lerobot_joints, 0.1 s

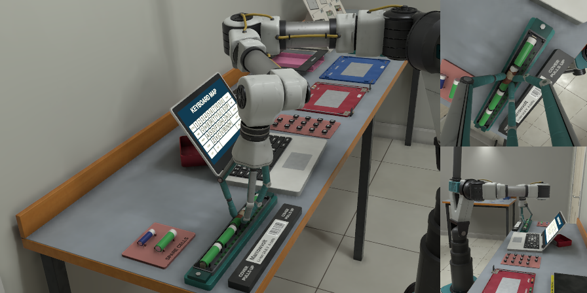R joints 96 41 -95 122 82 -90 -45, 539 -122 37, 7 -9 -99, -59 80 -12, 16, tips 0 -27 200, 7 -1 200, -9 -1 199. Torso joints 267. Base. Camera 1004 758 697, -38 -81 -44, -89 44 -5
{"j1.pos": 96.2, "j2.pos": 41.1, "j3.pos": -95.2, "j4.pos": 122.4, "j5.pos": 81.9, "j6.pos": -90.2, "j7.pos": -45.0, "grip.pos": 9, "thumb_x.pos": 0.0, "thumb_y.pos": -27.3, "thumb_z.pos": 199.7, "index_x.pos": 7.1, "index_y.pos": -1.3, "index_z.pos": 199.7, "middle_x.pos": -8.5, "middle_y.pos": -1.1, "middle_z.pos": 198.5, "t1.pos": 266.6, "forward.pos": 0.0, "left.pos": 0.0, "turn_left.pos": 0.0}

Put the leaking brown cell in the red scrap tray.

{"j1.pos": 96.0, "j2.pos": 41.2, "j3.pos": -95.5, "j4.pos": 122.2, "j5.pos": 81.3, "j6.pos": -90.1, "j7.pos": -45.0, "grip.pos": 7, "thumb_x.pos": 0.0, "thumb_y.pos": -26.5, "thumb_z.pos": 199.6, "index_x.pos": 2.1, "index_y.pos": 1.7, "index_z.pos": 199.6, "middle_x.pos": -7.6, "middle_y.pos": 4.8, "middle_z.pos": 199.5, "t1.pos": 266.5, "forward.pos": 0.0, "left.pos": 0.0, "turn_left.pos": 0.0}
